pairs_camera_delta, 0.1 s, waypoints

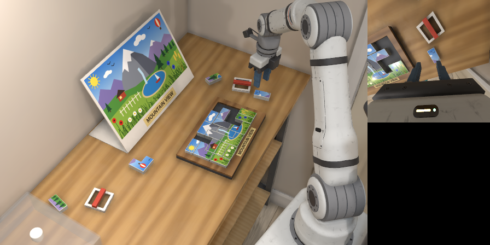R 262 -143 1572, -1 69 73, 70 -51 49, 39. Base. Camera 1136, 0 -69 -73

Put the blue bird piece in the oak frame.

position x=+10 y=+6 z=+21 rotation rx=+0.0 ry=-13.0 rz=-14.3 | base forward=+1 left=+0 turn_left=+0.0
